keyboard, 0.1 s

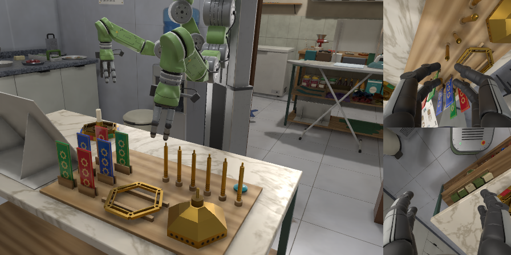R -430 313 1534, 0 100 0, 43 0 -90, 126, tips 18 -74 147, 18 74 147, -18 74 147, -18 -74 147. L -81 318 800, -18 98 0, 2 1 -100, 25, tips 18 21 147, 18 -20 146, -18 -20 147, -18 20 146. Base. Camera 1315, 1 35 94, 100 -3 0

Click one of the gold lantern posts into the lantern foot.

L> d1 f1 x1
